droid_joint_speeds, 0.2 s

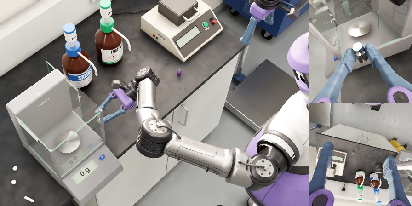R joints 162 0 -111 61 -18 111 -119, 309 10 510, 0 0 -100, 0 100 0, 100. L joints 103 32 -121 83 -130 110 127, 594 414 137, 17 91 -37, 98 -18 3, 20. Torso joints 218. Camera -91 896 1541, 36 -40 -85, -71 -70 3

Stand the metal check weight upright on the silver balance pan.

[0.00, 0.01, 0.00, 0.01, 0.00, 0.00, 0.00, 0.00, 0.06, 0.30, -0.13, -0.10, -0.26, -0.38, -0.29, 1.00, 0.000]
